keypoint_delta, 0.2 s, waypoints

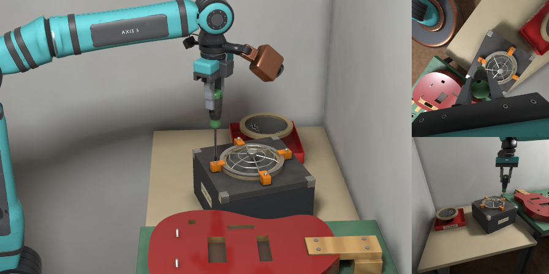R 9 716 1524, 0 100 0, 53 0 85, 31. Base. Camera 1814, -1 47 88, 100 2 0

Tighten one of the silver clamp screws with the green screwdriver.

R499501502487500528513500471 B500500500
